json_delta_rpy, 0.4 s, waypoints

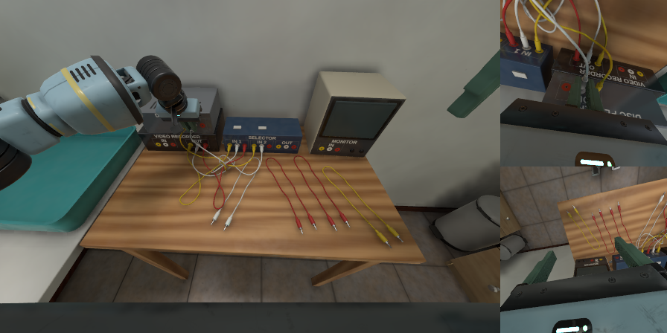R 400 -334 372, 0 0 -100, 0 100 0, 110. L 676 201 139, 40 -1 -92, 2 100 0, 11. Base. Head 0 49. Camera 201 0 481, 66 0 -75, 0 -100 0

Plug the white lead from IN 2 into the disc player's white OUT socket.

{"right": {"position": {"x": 0.6, "y": 0.0, "z": -0.3}}, "left": {"position": {"x": 9.1, "y": 0.0, "z": -1.1}, "rotation": {"roll": 0.0, "pitch": -1.5, "yaw": 0.0}, "grip": 0.00}}
